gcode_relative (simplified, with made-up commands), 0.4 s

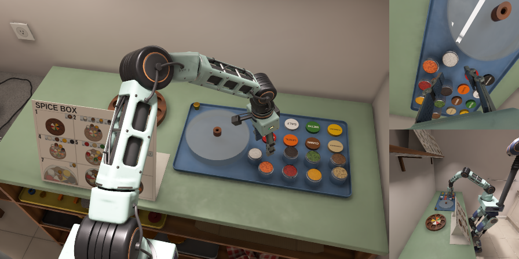R 537 -287 86, 8 -12 -99, 81 59 0, 61. Base. Camera -165 -257 1043, 59 18 -79, 22 -97 -6

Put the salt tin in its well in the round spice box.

G91 G1 X-8.2 Y10.5 Z1.5 A0.1 B-0.2 C-16.0 S60.7
